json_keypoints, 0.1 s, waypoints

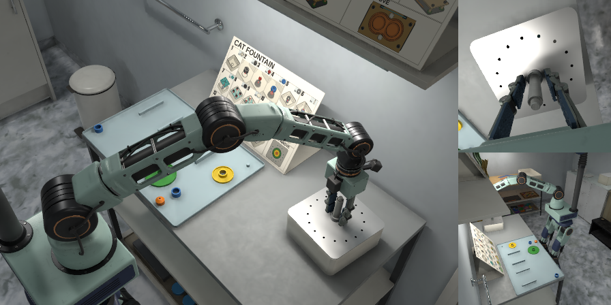R 628 -283 116, 0 0 -100, -17 -99 0, 42. Base. Camera -137 -694 1205, 46 52 -72, 74 -67 -1
{"arm": {"points": [628.4, -282.2, 236.1, 633.4, -251.8, 115.9, 622.8, -313.3, 116.2]}, "base": [0.0, 0.0, 0.000]}

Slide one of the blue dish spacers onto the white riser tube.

{"arm": {"points": [627.9, -281.8, 295.2, 632.8, -251.5, 175.1, 622.2, -313.0, 175.3]}, "base": [0.1, -0.4, 0.000]}
